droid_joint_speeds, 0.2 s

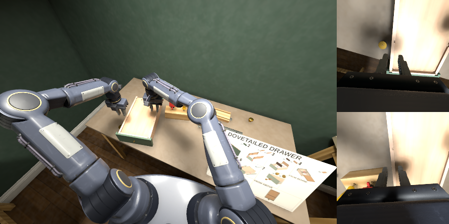R joints -29 84 38 34 -54 86 54, 542 189 966, 0 0 -100, 1 100 0, 26. L joints 51 39 46 91 -52 66 -168, 476 385 966, 0 0 -100, -1 -100 0, 26. Torso joints 574. Base. Camera 49 16 1582, 62 11 -78, 17 -99 0

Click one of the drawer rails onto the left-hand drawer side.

[0.11, -0.15, -0.03, 0.28, 0.01, -0.10, 0.24, 0.88, 0.00, 0.00, 0.00, 0.00, 0.00, 0.00, 0.00, 0.77, 0.000, 0.000, 0.000, 0.00]
